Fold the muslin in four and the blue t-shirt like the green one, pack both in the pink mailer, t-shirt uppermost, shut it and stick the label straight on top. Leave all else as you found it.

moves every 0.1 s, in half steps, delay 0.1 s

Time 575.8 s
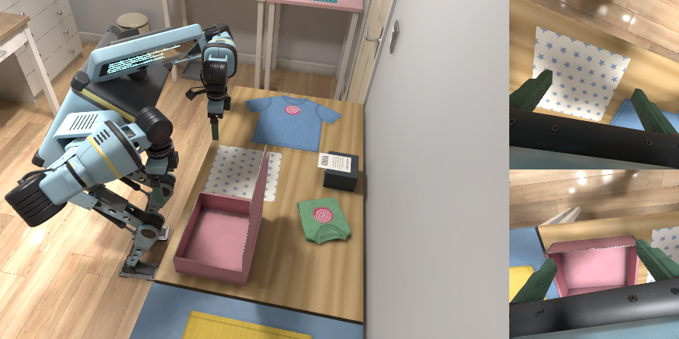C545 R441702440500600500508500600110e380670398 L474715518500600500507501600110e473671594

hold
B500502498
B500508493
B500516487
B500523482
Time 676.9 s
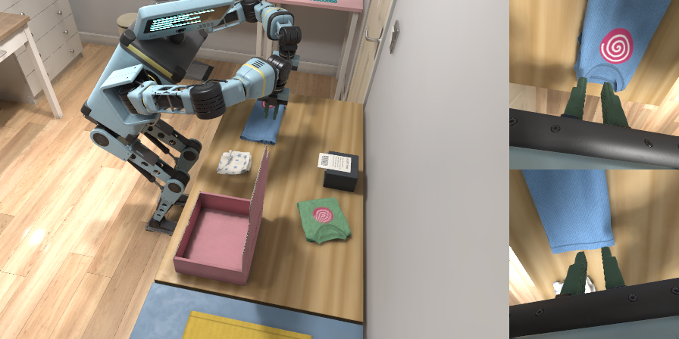C545 R520728555496600500598504481022e468672500 L535730616495600502402495519021e504677683

R490490502499500494500 L490490504497500494500
hold
L500500500500500500500
hold
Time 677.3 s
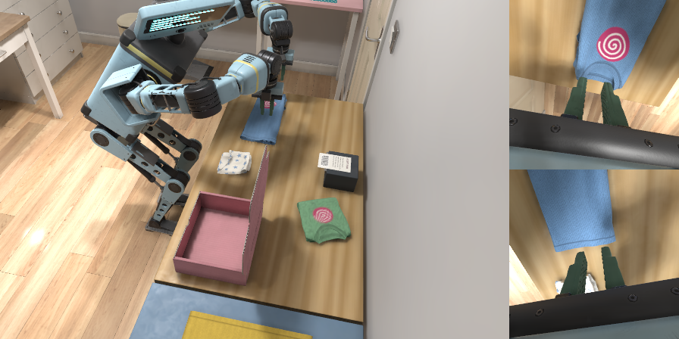C545 R518725555503600499598497481022e465670498 L533727617501600500402501519021e502675687

R502500500500500500540 L498500500500502500540
R506502501500508500540 L492500499502508498540
R511502502500516502540 L486502498502516498540
R511502504499520504529 L482502499501520496529
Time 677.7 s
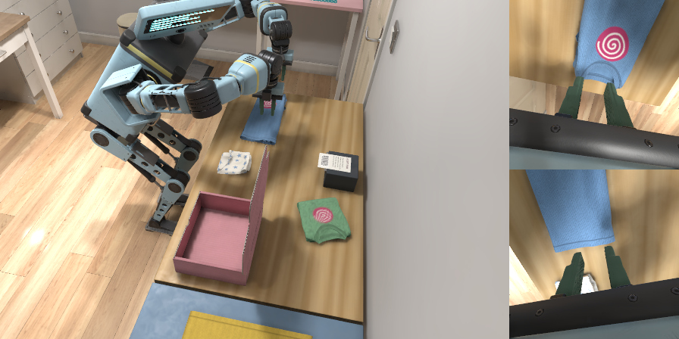C545 R518725555503600499598497479037e465670499 L532727617502600500402502522037e502675688

R511502504498522502500 L482502499501520496500
R511504506500522502500 L481500497501522496500
R513504506500524502500 L479502495501524496500
R514506508500526502500 L479504495501524494500
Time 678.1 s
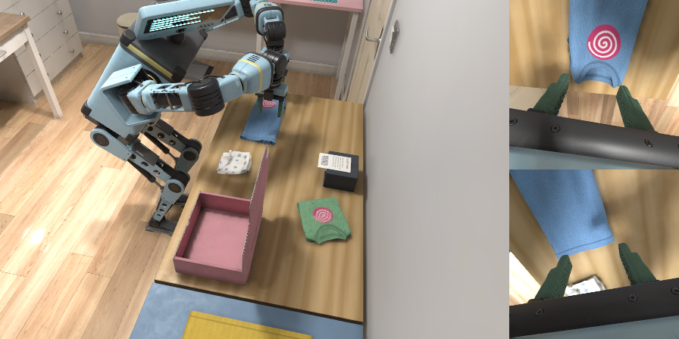C545 R521725556500600499593500463066e467670502 L528727616506600501407505537066e502675689

R514506510501526504500 L479504493503526493500
R512506512501528504500 L478504492503528493500e498492498
R512508512498530502500 L478504490503530493500
R513508514498532502500e510494525 L478504490501532494500
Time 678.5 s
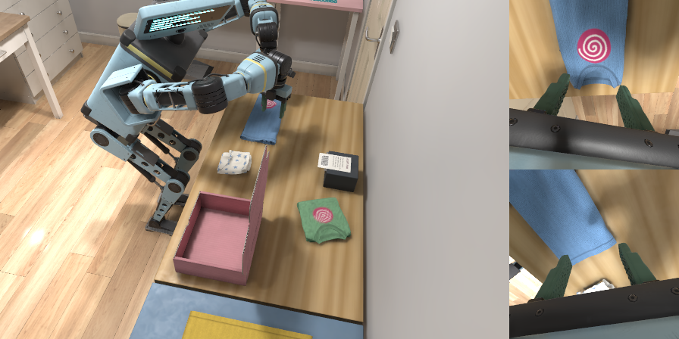C545 R524727558497600500584503445066e470671505 L523728615511599501417509555066e501674689

R513510516501534504500 L480506487501532494500
R511510518501534504500 L482508487503534493500
R509512519501536504500 L481508485503536493500
R508512521501536504500 L483508483503536493500
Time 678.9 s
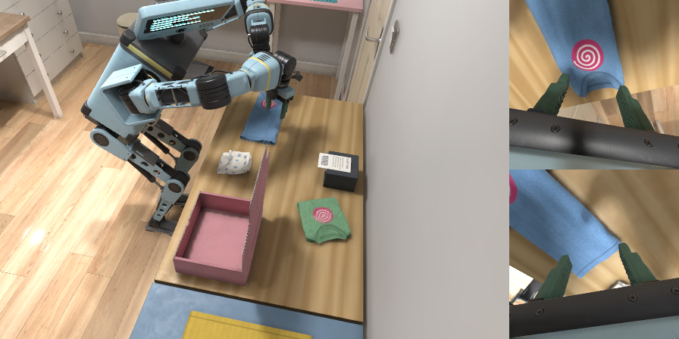C545 R526729562493600500567505426066e473671511 L519729612516599499434512574066e502674689

R506512523499536504500 L487510482503534493500
R502514526499536504500 L488512480505534493500
R502514526496534503500 L490512479507534493500e503494481
R502516526496532503500 L490514477507534493500
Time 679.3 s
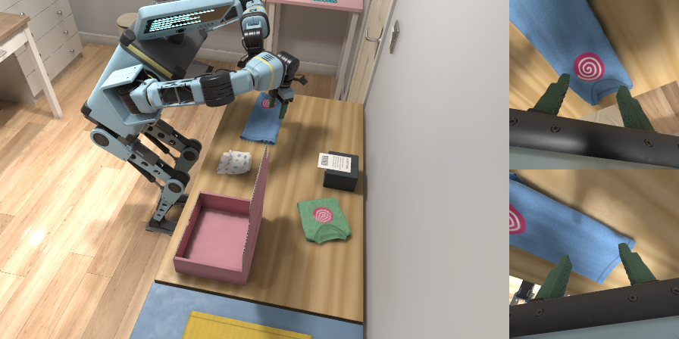C545 R528731567490599502544506410066e475672515 L515731608520598496456512589066e503675686

R503516528497534505500 L490518477507532493500
R503518530499532504500 L492522477507530493500
R503518530498530502500 L494520475507530493500
R501516530496528503500 L494520475507528495500
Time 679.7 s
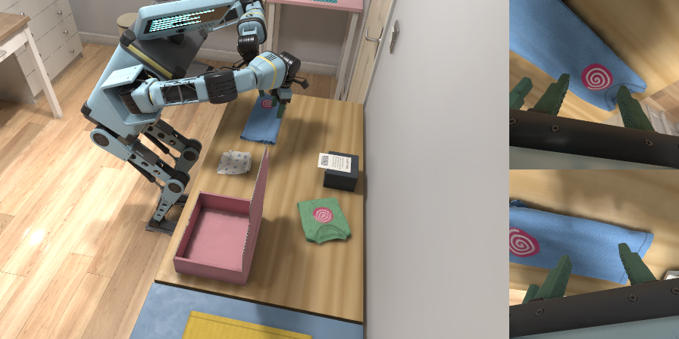C545 R528735573487599503520505402066e478674521 L513735603525597496480509598066e504676681

R501516530497526505500 L494520475505526495500
R501518528499526504500 L496522476505526495500
R503518528498524502500e507502527 L496520476505524495500
R503516528498522502500 L496518476505522495500
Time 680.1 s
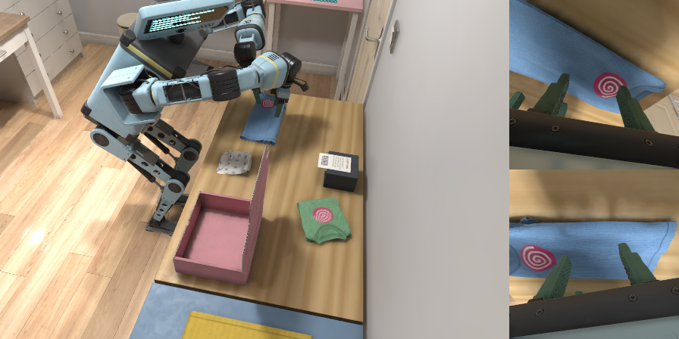C545 R529739580485599504498503400066e480676527 L512740598528596495502505600066e505677676

R502514526498520502500 L496518478505520495500
R500516526498520502500 L498520478503520495500
R502512524498518500500 L501518480503518495500
R500508514498510500500 L500510488502510498500
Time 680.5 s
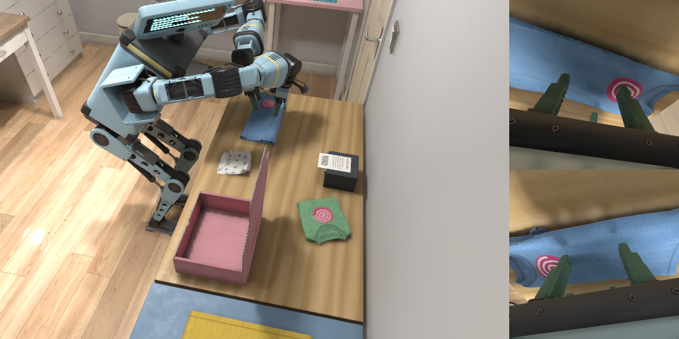C545 R529742585483598505482502402066e481677533 L511744593531595494518501598066e506679671

hold
R500500500 L500500500500500500500
R500500500500500500500 L500500500
hold
R500508500 L498508500
R500520502 L496520501
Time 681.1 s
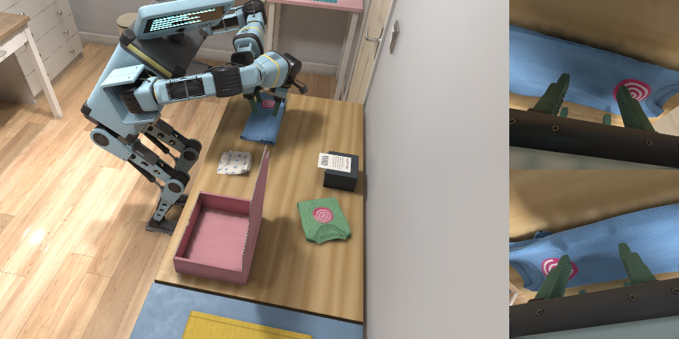C545 R529743587483598505478501403066e481677534 L511745591531595493523499597066e506680669

R500530502 L494532501
R500534502 L492536501
R500532500 L492532501
R500524500 L494524501
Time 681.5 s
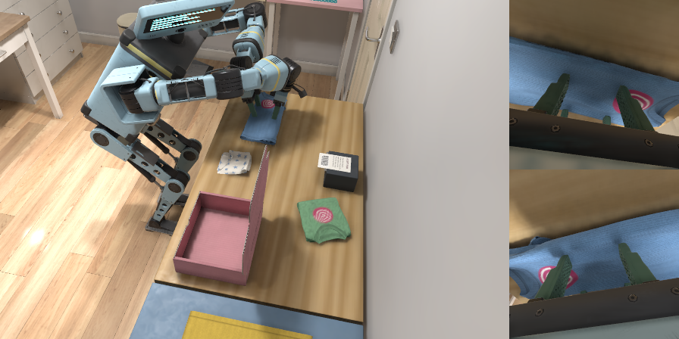C545 R529749588483598504478501403066e482680535 L510751591531595493522499597066e507683668

R500512500 L498512500
hold
hold
L500502500
R500504500 L500504500
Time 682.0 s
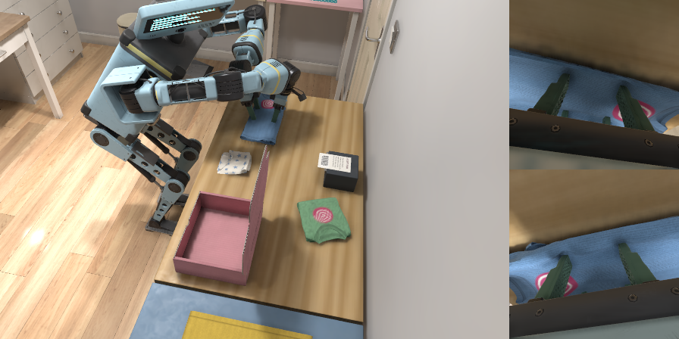C545 R529752588483598505478501403066e483682535 L509754591531595493523499597066e507685668

R500506500 L502506500
R500506500 L502506500
R498506500 L502506500
L502508500
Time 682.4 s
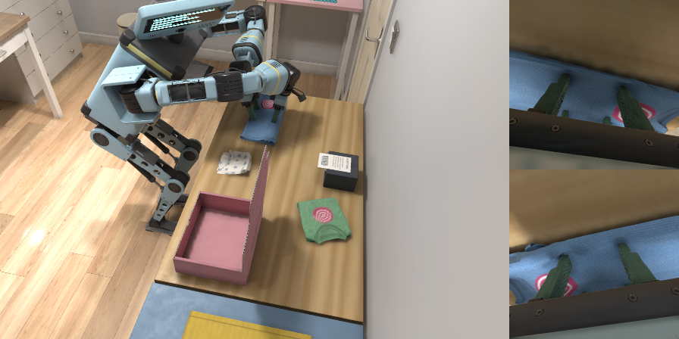C545 R529753588483598505478501403066e483683535 L509755591531595493523499597066e507685668

R500506500
hold
R500506500
R500508500
hold
hold
R498508500
L502508500
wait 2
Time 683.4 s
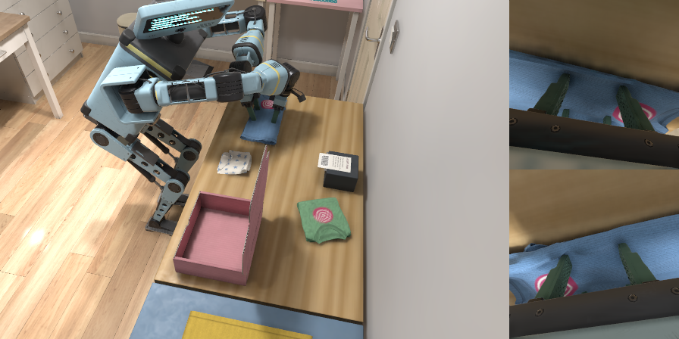C545 R529754588484599505477501403066e483683534 L509755591531595493523500597066e507685668

R500508500500500502497 L502508500500500500497
hold
R498508498500500500497 L502508502500500500497
R498508498500500500500
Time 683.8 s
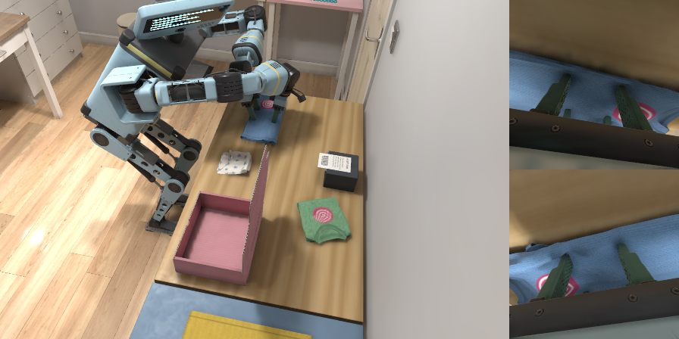C545 R529754588483598506477502403060e483683534 L509755591532595492523500597060e507685668

R500508498500500502497 L502508502502500502497
hold
R500508498500500500497 L502508502500500500497
hold
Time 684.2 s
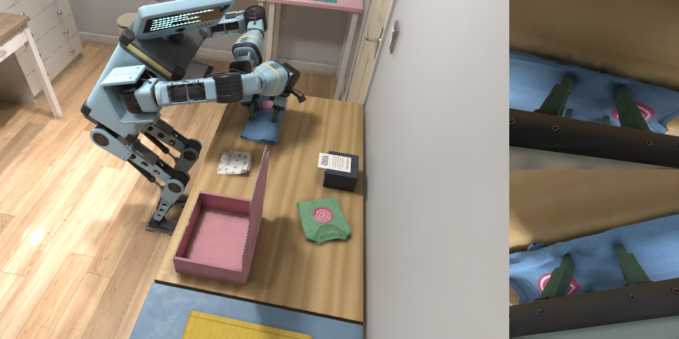C545 R529754588484598507477503403055e483683534 L510755591531595493523500597055e507685668

R500508500498500502497 L502508502502500500497
hold
R500508498500500500497 L502508502500500502497
hold
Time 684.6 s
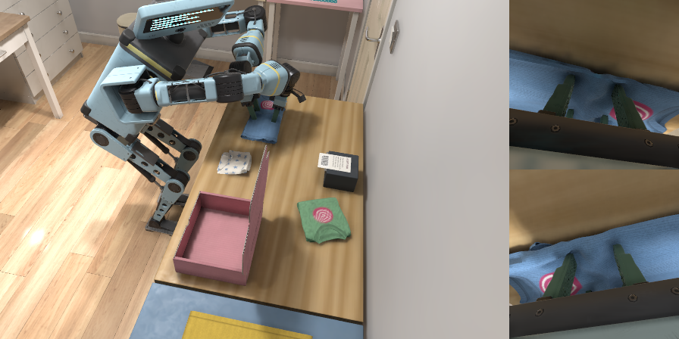C545 R529754588484598507477503403050e483683534 L510755591532595493523500597049e507685668

R500510498498500502497 L502510502500500500497
R500508500498500502500
R500508500500500500497 L502508502502500500497
hold
